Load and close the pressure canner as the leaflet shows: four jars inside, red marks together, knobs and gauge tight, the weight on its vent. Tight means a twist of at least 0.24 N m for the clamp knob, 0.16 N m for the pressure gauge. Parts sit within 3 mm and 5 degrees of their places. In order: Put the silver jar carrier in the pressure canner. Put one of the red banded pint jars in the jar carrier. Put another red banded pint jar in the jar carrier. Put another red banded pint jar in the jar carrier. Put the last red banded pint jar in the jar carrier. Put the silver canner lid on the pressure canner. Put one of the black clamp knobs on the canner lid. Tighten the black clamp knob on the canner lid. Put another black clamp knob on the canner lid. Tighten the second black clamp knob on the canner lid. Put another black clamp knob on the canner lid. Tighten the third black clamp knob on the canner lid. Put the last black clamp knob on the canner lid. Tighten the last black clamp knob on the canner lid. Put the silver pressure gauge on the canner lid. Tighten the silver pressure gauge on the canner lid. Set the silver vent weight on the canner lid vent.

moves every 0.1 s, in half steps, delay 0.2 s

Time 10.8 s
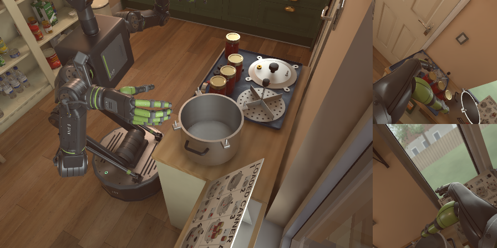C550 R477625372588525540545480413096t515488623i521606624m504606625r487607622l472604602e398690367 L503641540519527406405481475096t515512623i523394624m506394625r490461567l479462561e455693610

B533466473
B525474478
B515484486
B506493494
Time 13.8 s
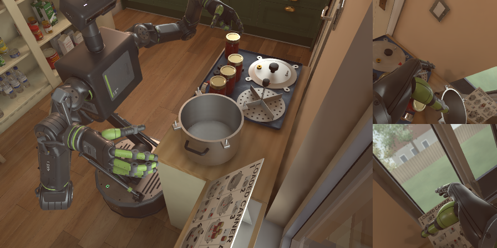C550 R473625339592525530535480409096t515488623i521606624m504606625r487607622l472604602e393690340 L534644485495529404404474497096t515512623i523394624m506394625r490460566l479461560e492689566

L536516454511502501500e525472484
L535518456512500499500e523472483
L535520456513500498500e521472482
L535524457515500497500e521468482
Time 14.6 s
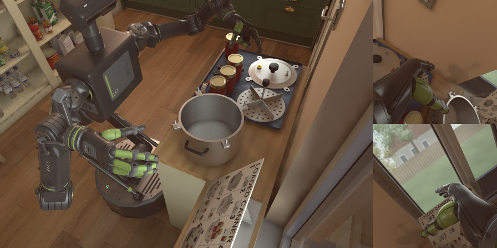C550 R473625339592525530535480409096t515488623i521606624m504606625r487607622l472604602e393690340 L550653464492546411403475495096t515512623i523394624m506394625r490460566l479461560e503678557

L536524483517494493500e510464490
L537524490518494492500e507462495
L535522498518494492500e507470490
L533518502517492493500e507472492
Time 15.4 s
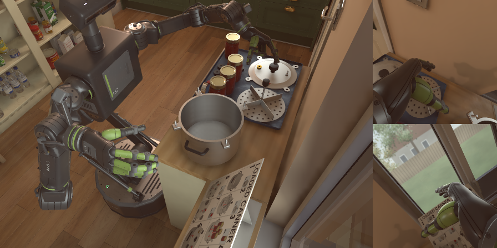C550 R473625339592525530535480409096t515488623i521606624m504606625r487607622l472604602e393690340 L566665459504568427402488483096t515512623i523394624m506394625r490460566l479461560e507663553

L523508512513494493500e498476499
L521506516510494494500e498482499
L517500511507496495500e502488496
L512504511506496497500e502494496
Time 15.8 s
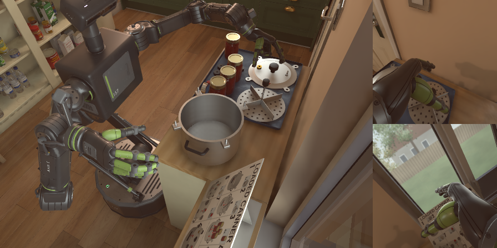C550 R473626339592525530536481409096t515488623i521606624m504606625r487607622l472604602e393690339 L573668462511575434403495478096t515512623i523394624m506394625r490460566l479461560e507659552

L507502508505498498500e501494498
L503500506504498497500e500496500
Le501498498
hold
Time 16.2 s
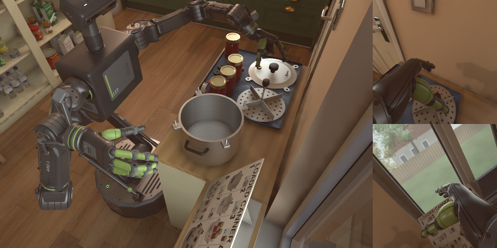C550 R473625339592525530535480409096t515488623i521606624m504606625r487607622l472604602e393690340 L576669464515578439403499475096t515512623i523394624m506394625r490460566l479461560e507656552

hold
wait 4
L496496503
hold
hold
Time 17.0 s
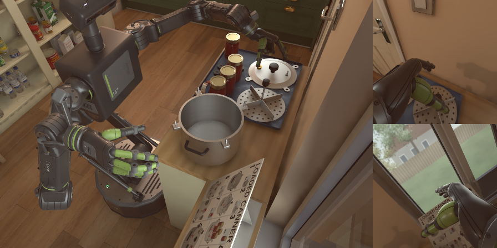C550 R473625339592525530535480409096t515488623i521606624m504606625r487607622l472604602e393690340 L576669464516578439403500475096t515512623i523394624m506394625r490460566l479461560e507656552

hold
L496516498500502500500t500491501i500512501m500509500
L496536495t500488501i500515501m500512500
L493556492500504500500t500487501i501513500m500512500
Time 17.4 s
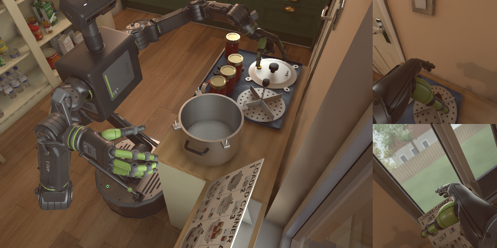C550 R473625339592525530535480409096t515488623i521606624m504606625r487607622l472604602e393690340 L576669464516578439403500475096t515512623i523395624m506394625r490460566l479461560e507656552

L491570491502504501500t500488500i501511500m500512500
L492570493503504499500t500487500i500512500m500512500e495516509
L495556497t500488500i500505500m500512500
L496536498t500495500i500505500m500505500
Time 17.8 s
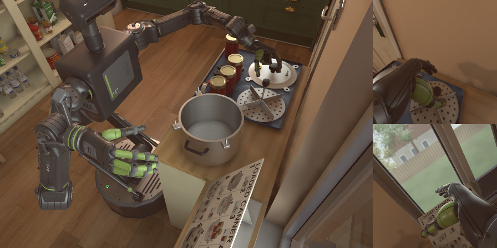C550 R473625339592525530535480409096t515488623i521606624m504606625r487607622l472604602e393690340 L575683462514578439402500478068t515495624i524414625m506411625r490460566l479461560e507661553

L498524499t500497500i500502500m500504500
L497518501t500493499i500506499m500503499r500500499l500500499
L497514501t500499500i500501500m500502500
L499506502t500490499i500505500m500506499r500500498l500500499
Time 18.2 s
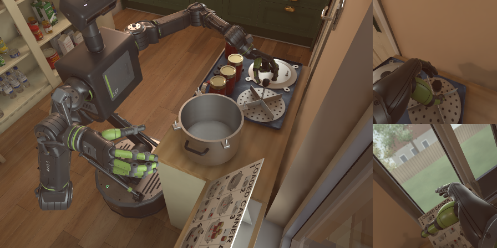C550 R473625339592525530535480409096t515488623i521606624m504606625r487607622l472604602e393690340 L574691461514578440402500478052t515487624i524420625m506419625r490460566l479461560e506663554

L499502502t500502500i500498500m501500500r500500501l501500500
Li500498500r500500501
Ll500500501
Lt500496500i500505500m500504500
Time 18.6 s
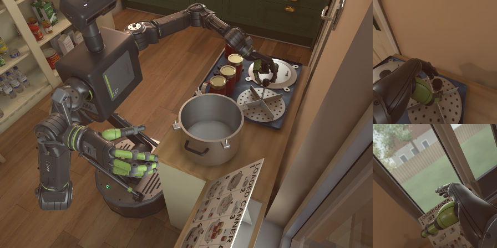C550 R473625339592525530535480409096t515488623i521606624m504606625r487607622l472604602e393690340 L574692462514578439402500478044t515482624i524423625m506423625r490460566l479461559e506664554

Lt500495500i500505500
Li500505500
Lt500496500i500505500m500504500
Lm500504500
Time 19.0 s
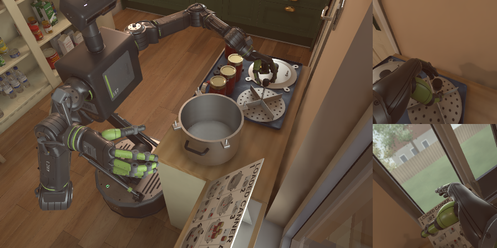C550 R473625339592525530535480409096t515488623i521606624m504606625r487607622l472604602e393690340 L574692462514578439402500478040t515481624i524426625m507425625r490460566l478461560e506664554

Lt500497500i500505500m500504500
Lt500497500i500504500m500504500
Lt500497500i500504500m500504500
Lt500497500i500505500m500504500
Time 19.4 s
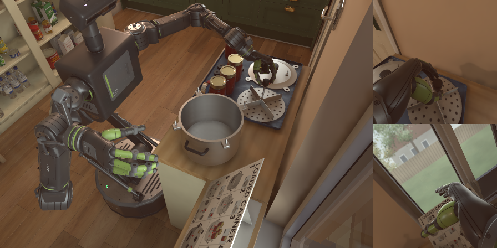C550 R473625339592525530535480409096t515488623i521606624m504606625r487607622l472604602e393690340 L574692462514578439402500478033t515478624i524430625m507429625r490460566l478461560e506664554

Lt500497500i500504500m500504500
Lt500496500i500505500m500504500
Lt500501500i499500500m500504500
Lt500495499i499503499m500502499
Lt501481495i498510497m499507497r500500497l501500498
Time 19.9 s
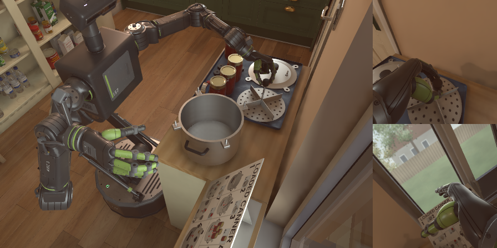C550 R473625339592525530535480409096t515488623i521606624m504606625r487607622l472604602e393690340 L574692462514578439402500478024t515475624i524436626m507436625r490460566l478461560e506664554

L497498501500502500500t503469488i498516494m499513494
Lr500500497l501500497
L499496502t503470488i498517494m499514494r500500497l501500497
L499486502r500500497
L499472502t503469488i497517494m500515494r500500497l500500498
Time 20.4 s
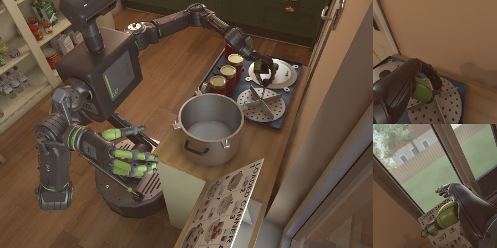C550 R473625339592525530535480409096t515488623i521606624m504606625r487607622l472604602e393690340 L574692461513578439402500479020t515472624i524437625m506436624r490460563l479461557e506664554

L497446501t504467486i497518493m500516493r500500497l500500498
L496420500498500499500l500500498
L494398499t505466486r500499497l500499498
L490388497500500500500i497518493l500499498e509460480
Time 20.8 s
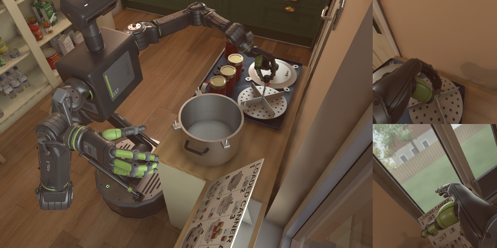C550 R473625339592525530535480409096t515488623i521606624m504606625r487607622l472604602e393690340 L574685462513578439402500479020t514471624i524437625m506436625r490460560l479461554e506662554

L482386490e510454473
L474390481502500501500e507448470
L462398473r500499499l500499499
L452402463
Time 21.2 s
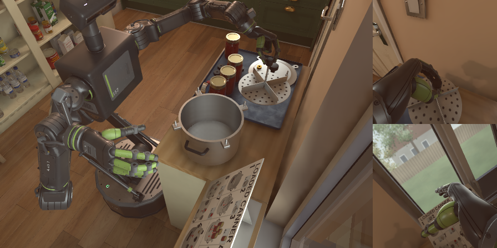C550 R473625339592525530535480409096t515488623i521606624m504606625r487607622l472604602e393690340 L572662460513579440402500479019t514471624i524437625m505436625r490459557l478460552e508654550

L441416454
L431428447502500501500r499498499
L424442438
L422452435502500501500e501454448
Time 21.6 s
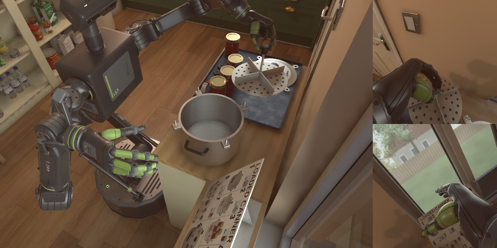C550 R473625339592525530535480409096t515488623i521606624m504606625r487607622l472604602e393690340 L561644451513580441402500479019t514471624i524437625m505436625r490459556l478459551e509644542

L418464433e497454446
L415470434e497458444
L414478433502500501500e495462438
L414482433e492462432
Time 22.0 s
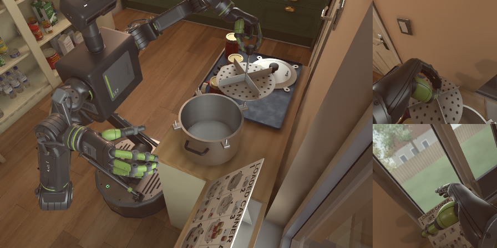C550 R473625339592525530535480409096t515488623i521606624m504606625r487607622l472604602e393690340 L544635437513580442402501478019t514471624i524437625m505436625r490457556l478459551e510634530

L416494432502502501500e490468431
L418504433e489474433
L423528440502500501500e491486436
L434550450t506467486i496519493e497500446
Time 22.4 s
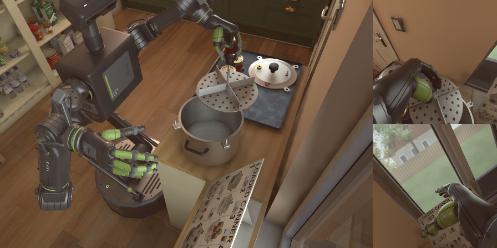C550 R473625339592525530535480409096t515488623i521606624m504606625r487607622l472604602e393690340 L525633422513581443402500479019t514471624i524437625m505436625r490457556l478459551e508626516

L459558471e505512466
L482552488e509518484
L494538499e507516495
L496524503
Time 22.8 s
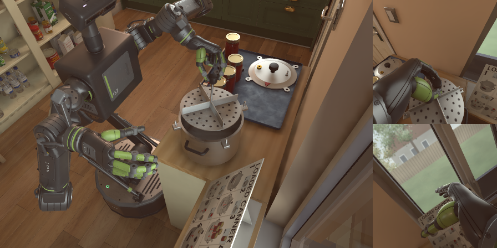C550 R473625339592525530535481409096t515488623i521606624m504606625r487607622l472604602e393690340 L513644413513582444402500478020t516471624i522437625m505437625r490457556l478459551e507626505

L498508504
hold
L498496504
hold
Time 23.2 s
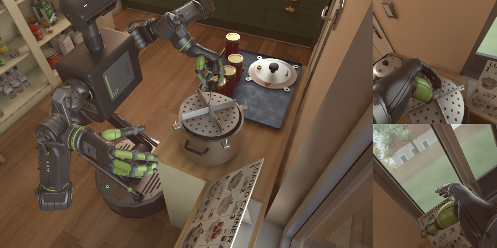C550 R473625339592525530535480409096t515488623i521606624m504606625r487607622l472604602e393690340 L513649413513582444402500478020t516471624i522437625m505437625r490457556l478459551e509628505

hold
hold
L499496506
Lt503467486
L500496504
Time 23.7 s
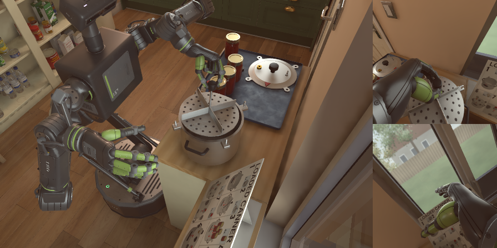C550 R473625339592525530535480409096t515488623i521606624m504606625r487607622l472604602e393690340 L513650413512582444402500478020t516471624i522437625m505437625r490457556l478459551e509628505

L500496504501500498500
hold
L498496504500500500500
hold
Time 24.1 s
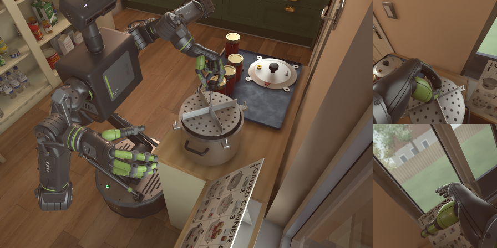C550 R473625339592525530535480409096t515488623i521606624m504606625r487607622l472604602e393690340 L513650413513582444402501478020t515471624i522437625m505437625r490457556l478459551e509629505

L498498504499502497500
L499500502498504495500
L499502502498504495500
L498500504
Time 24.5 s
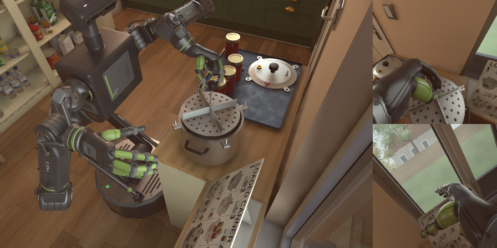C550 R473625339592525530535480409096t515488623i521606624m504606625r487607622l472604602e393690340 L513650413513582444402502479020t515471624i522437625m505437625r490457556l478459551e509629505

hold
hold
L500522504
L502552505
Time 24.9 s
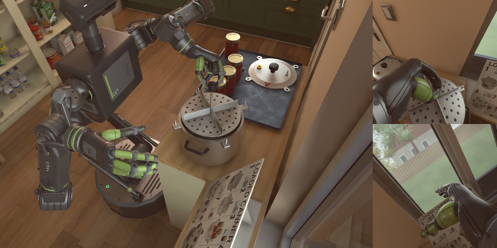C550 R473625339592525530535480409096t515488623i521606624m504606625r487607622l472604602e393690340 L513650413514581443402504481020t515471624i522437625m505437625r490457556l478459551e509629506

L503576504502500501500
L501588503e516538500
L498596504e515542497
L498594504e515544497
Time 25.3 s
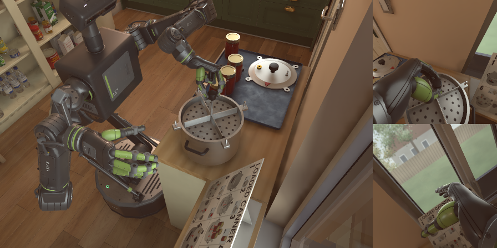C550 R473625339592525530535480409096t515488623i521606624m504606625r487607622l472604602e393690340 L513663413513582444402503481020t515471624i522437625m505437625r490457556l478459551e512634506

L498584504t503467486e512542495
L498570504e511538497
L498552504e508530498
L498534504e505520498
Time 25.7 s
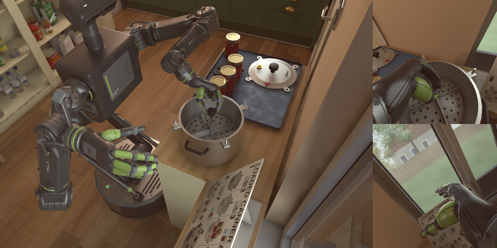C550 R473625339592525530535480409096t515488623i521606624m504606625r487607622l472604602e393690340 L513683413513582444402503481020t514471624i522437625m505437625r490457556l478459551e515644505

L498522504e502512496
L498512504e501506498
L498504504e502504501
hold
